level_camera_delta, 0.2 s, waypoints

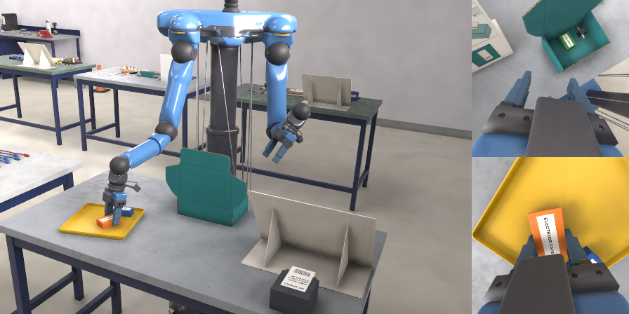R -464 872 1620, -15 98 -14, -69 0 73, 52. L 168 631 1753, -53 80 -28, -45 2 89, 70. Base. Camera 894, 1 34 94, 100 -4 0

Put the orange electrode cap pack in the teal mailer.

R500476500500500500484 L500500500 B500500500
